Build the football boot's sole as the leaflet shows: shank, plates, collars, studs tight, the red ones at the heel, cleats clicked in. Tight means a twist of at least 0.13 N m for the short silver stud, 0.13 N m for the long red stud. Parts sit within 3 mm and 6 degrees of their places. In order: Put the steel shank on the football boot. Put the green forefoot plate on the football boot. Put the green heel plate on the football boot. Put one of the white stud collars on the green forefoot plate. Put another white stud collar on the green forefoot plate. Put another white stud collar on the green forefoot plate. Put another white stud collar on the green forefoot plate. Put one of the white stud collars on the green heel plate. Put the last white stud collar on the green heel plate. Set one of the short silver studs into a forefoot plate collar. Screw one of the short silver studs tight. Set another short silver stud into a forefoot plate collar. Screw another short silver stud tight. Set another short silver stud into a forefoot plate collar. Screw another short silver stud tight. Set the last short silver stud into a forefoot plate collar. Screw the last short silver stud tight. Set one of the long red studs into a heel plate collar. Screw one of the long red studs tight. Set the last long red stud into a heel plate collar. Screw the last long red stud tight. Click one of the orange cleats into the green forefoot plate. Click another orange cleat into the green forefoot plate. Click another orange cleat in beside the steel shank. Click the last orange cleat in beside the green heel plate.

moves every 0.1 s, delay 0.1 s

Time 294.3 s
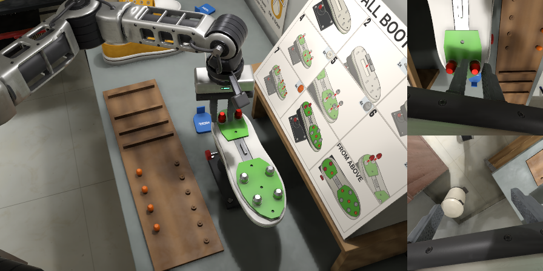C552 R465634272500600500509500600110e443593205 L512678398500600500402500481023e444633421

L500500500500441500500
L500500500500442500500
L500500500500442500500e499497501
L500500500500441500500
L500500500500441499500
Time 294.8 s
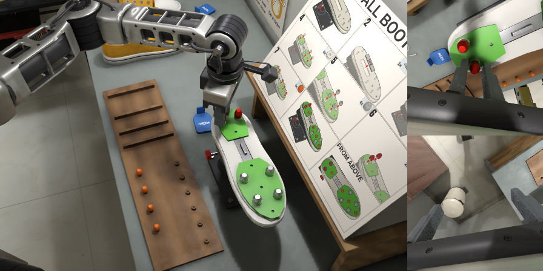C552 R465634272500600500509500600110e443593205 L512678398500600500475500403023e444633421

L500500500500442500500
L500500500500442500500
L500500500500442500500
L500500500500441500500
L500500500500441500500
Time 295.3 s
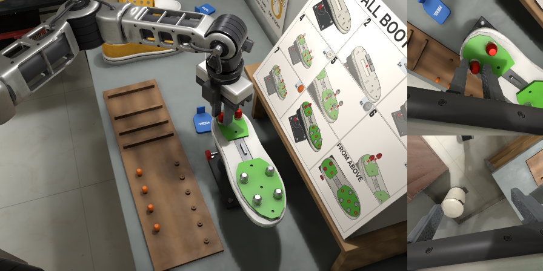C552 R465634272500600500509500600110e443593205 L512677398500600500576500435023e444633421

L500500500500442500500
L500500500500442500500e501498500
L500500500500442500500
L500499500500443500500
L499500500500454500500
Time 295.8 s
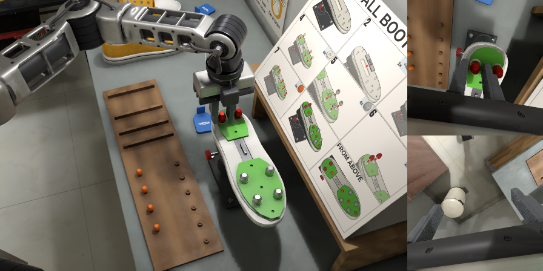C552 R465634272500600500509500600110e443593205 L512677398500600500591499540023e444633421

L500501500500467500486
L500500500499482500500
hold
hold
hold
